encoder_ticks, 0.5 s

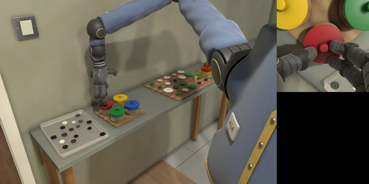R joints -11 113 -2 116 -68 14 38, 539 -645 82, -1 -1 -100, 13 99 -1, 20, tips 0 -22 176, 15 21 178, -15 20 178. Torso joints 553. Base. Camera 387 376 612, -2 -90 -44, -100 4 -3
1922,3337,2028,3366,1270,2211,2481,20,0,-22,176,15,21,178,-15,20,178,553,0,0,2048

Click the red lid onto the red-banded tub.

1972,3365,2030,3364,1238,2261,2475,40,0,-32,176,15,31,178,-15,30,178,553,0,0,2048
